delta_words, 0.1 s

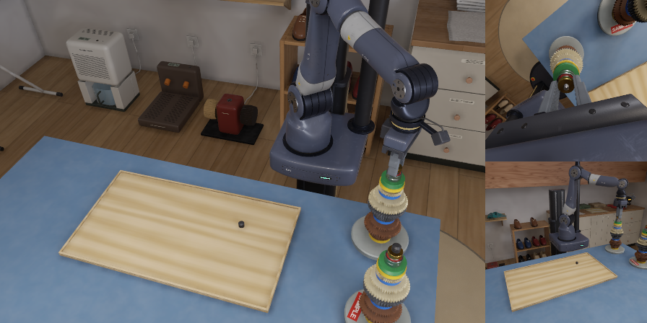R 310 744 765, 0 100 0, -58 0 -81, 27. Base. Camera 1017, -4 68 73, 100 6 0

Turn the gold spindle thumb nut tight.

R right 0 cw 17 close 27 B500500500
